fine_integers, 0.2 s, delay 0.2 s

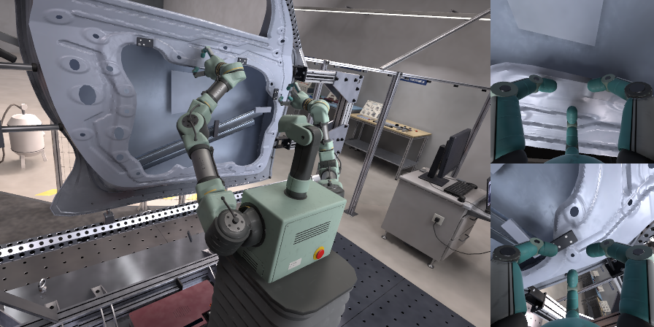R 630 -502 1538, 100 0 7, -4 -87 50, 47, tips 0 -32 132, 27 15 132, -27 16 132. L 694 -36 1643, 100 -1 -1, 0 79 -61, 50, tips 0 33 134, 29 -17 134, -28 -17 133. Base. Camera -467 632 1775, 70 -60 -38, -59 -79 15
63014,-50177,153820,18478,4923,19885,4697,0,-3193,13246,2675,1549,13215,-2717,1615,13227,69356,-3616,164315,-5168,15183,-5200,4996,0,3308,13427,2860,-1662,13366,-2823,-1666,13337,0,0,0

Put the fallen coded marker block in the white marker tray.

62989,-50274,153810,18477,4916,19891,4755,0,-3201,13246,2707,1508,13232,-2726,1621,13218,69326,-3731,164318,-5163,15180,-5203,4980,0,3350,13438,2874,-1668,13373,-2813,-1677,13347,2,5,0
